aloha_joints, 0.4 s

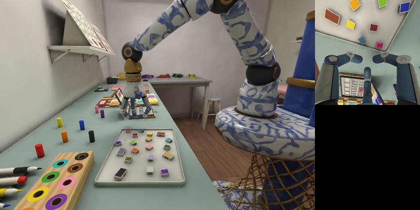R joints -25 42 -34 91 27 55 -3, 570 16 52, 0 -1 -100, 97 -25 1, 27, tips 0 -21 133, 19 11 133, -19 11 132. Torso joints 449. Base. Camera 503 592 277, -4 -96 -29, -100 4 0
[-0.444, 0.731, -0.595, 1.589, 0.465, 0.963, -0.046, 0.19, 0.000, -0.021, 0.133, 0.019, 0.011, 0.133, -0.019, 0.011, 0.132, 0.449, 0.000, 0.000, 0.000]

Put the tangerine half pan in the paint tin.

[-0.638, 0.753, -0.606, 1.583, 0.492, 0.959, 0.296, 0.19, 0.000, -0.021, 0.133, 0.019, 0.011, 0.132, -0.018, 0.011, 0.132, 0.449, 0.000, 0.000, 0.000]
